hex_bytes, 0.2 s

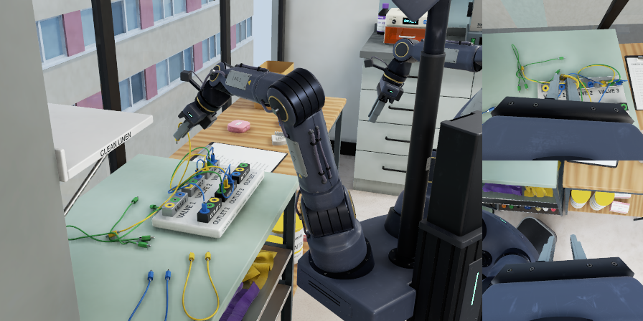R 404 576 1654, -37 93 6, 17 0 99, 30. L -167 541 1421, -58 76 29, 47 2 88, 12. Base. Camera 788, 0 40 92, 100 1 0

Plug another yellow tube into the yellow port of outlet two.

800800800800800800B9660786C7CA7C6793837FF7800800800
